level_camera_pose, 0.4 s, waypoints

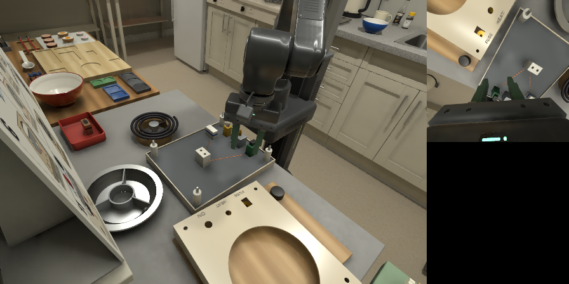R 104 383 444, 0 100 1, -96 0 28, 42. Base. Camera 1345, 5 65 76, 100 -8 0
R526596361500600501404500528042 B500500500

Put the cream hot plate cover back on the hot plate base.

R541596336500600500402500482042
